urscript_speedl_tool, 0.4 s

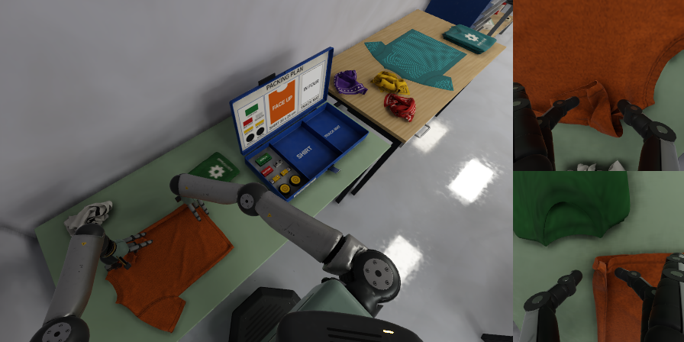R -282 1009 453, -13 98 15, 64 20 -74, 47, tips 0 -33 145, 23 97 134, 0 31 147, -23 102 129. L -498 997 188, 0 100 0, -65 0 -76, 55, tips 0 37 145, 23 -101 130, 0 -36 146, -23 -102 129. Base. Camera 1053, 2 85 52, 100 -3 0

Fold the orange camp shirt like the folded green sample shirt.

speedl(in_tool([0.002, 0.004, 0.023, 0.00, 0.00, 0.00]), a=5) # right
rq_move(160) # right
set_thumb([0.000, 0.000, 0.000]) # right
set_index([0.000, 0.000, 0.000]) # right
set_middle([0.000, 0.000, 0.000]) # right
set_ring([0.000, 0.000, 0.000]) # right
speedl(in_tool([-0.008, -0.001, 0.024, -0.01, -0.02, -0.03]), a=5) # left
rq_move(142) # left
set_thumb([0.000, 0.000, 0.000]) # left
set_index([0.000, 0.000, 0.000]) # left
set_middle([0.000, 0.000, 0.000]) # left
set_ring([0.000, 0.000, 0.000]) # left
set_base([0.000, 0.000, 0.000])
